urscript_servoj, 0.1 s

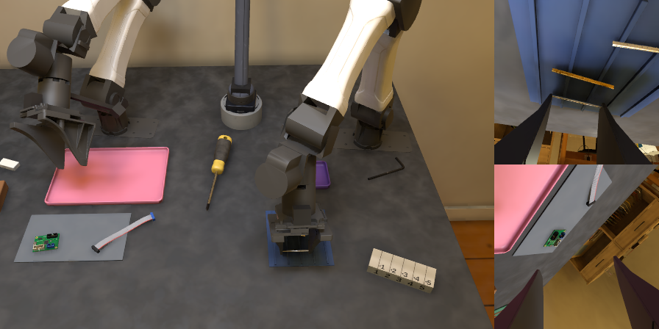R joints -17 -54 152 30 73 25, 286 -297 870, 81 6 -59, 30 81 50, 75. L joints 32 11 119 25 109 34, 384 134 776, 50 6 -86, -11 99 1, 50. Camera 869 85 1497, -69 -6 -72, -8 100 0
servoj([-0.2943, -0.9411, 2.6583, 0.5180, 1.2723, 0.4380]) # right
rq_move(0) # right
servoj([0.5591, 0.1865, 2.0847, 0.4438, 1.8980, 0.5953]) # left
rq_move(86) # left

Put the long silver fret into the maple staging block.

servoj([0.5591, 0.1865, 2.0715, 0.4698, 1.8981, 0.5953]) # left
rq_move(121) # left
